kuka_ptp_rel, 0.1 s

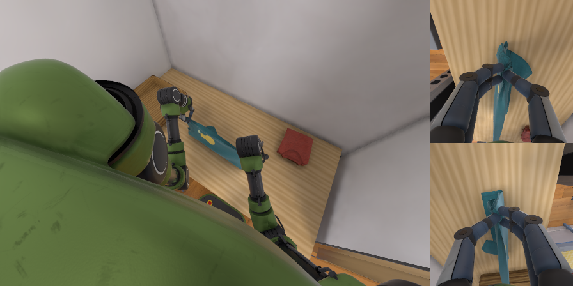R joints -48 5 119 -29 -97 -139, 395 55 178, -3 0 -100, -100 6 3, 0, tips 0 -10 145, 12 3 146, -12 3 147. L joints 39 2 123 25 -94 147, 419 437 178, -3 0 -100, 100 -6 -3, 0, tips 0 11 145, 12 -4 146, -12 -4 146. Torso joints 671. Base. Camera 85 36 857, 38 25 -89, 55 -84 0

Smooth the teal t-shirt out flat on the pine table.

R: PTP_REL {A1 -0.26, A2 0.13, A3 0.33, A4 -0.41, A5 -0.29, A6 -0.13}
L: PTP_REL {A1 0.11, A2 -0.11, A3 0.63, A4 0.10, A5 -0.16, A6 0.04}
